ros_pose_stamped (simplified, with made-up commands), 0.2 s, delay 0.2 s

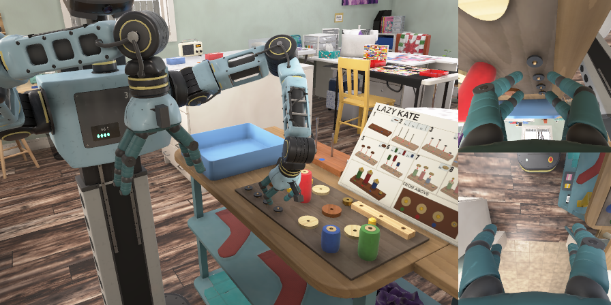R 508 -43 1154, 0 0 -100, 0 100 0, 112, tips 19 -66 131, 19 66 131, -19 66 131, -19 -66 131. L 296 376 882, -54 11 -84, -22 -98 1, 36, tips 19 26 131, 19 -26 131, -19 -26 131, -19 26 131. Base. Camera 1049 -229 1408, -80 48 -37, 53 85 -5
right_pose: {position: {x: 0.5080, y: -0.0431, z: 1.1541}, orientation: {x: 0.000, y: -1.000, z: 0.001, w: 0.001}}
right_gripper: {position: 0.1117}
right_thumb: {thumb_x: 0.0186, thumb_y: -0.0658, thumb_z: 0.1312}
right_index: {index_x: 0.0186, index_y: 0.0657, index_z: 0.1312}
right_middle: {middle_x: -0.0186, middle_y: 0.0657, middle_z: 0.1312}
right_ring: {ring_x: -0.0186, ring_y: -0.0657, ring_z: 0.1312}
left_pose: {position: {x: 0.2958, y: 0.3763, z: 0.8822}, orientation: {x: -0.953, y: 0.105, z: 0.284, w: 0.029}}
left_gripper: {position: 0.0360}
left_thumb: {thumb_x: 0.0186, thumb_y: 0.0264, thumb_z: 0.1305}
left_index: {index_x: 0.0186, index_y: -0.0258, index_z: 0.1307}
left_middle: {middle_x: -0.0186, middle_y: -0.0261, middle_z: 0.1309}
left_ring: {ring_x: -0.0186, ring_y: 0.0261, ring_z: 0.1308}
base: {forward: 0.0000, left: 0.0000, turn_left: 0.000}

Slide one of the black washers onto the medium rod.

right_pose: {position: {x: 0.5082, y: -0.0430, z: 1.1541}, orientation: {x: 0.000, y: -1.000, z: 0.000, w: 0.001}}
left_pose: {position: {x: 0.2959, y: 0.3784, z: 0.8541}, orientation: {x: -0.953, y: 0.106, z: 0.284, w: 0.029}}
left_gripper: {position: 0.0358}
left_index: {index_x: 0.0186, index_y: -0.0259, index_z: 0.1306}
left_middle: {middle_x: -0.0186, middle_y: -0.0256, middle_z: 0.1308}
left_ring: {ring_x: -0.0186, ring_y: 0.0256, ring_z: 0.1307}
base: {forward: 0.0000, left: 0.0001, turn_left: 0.000}
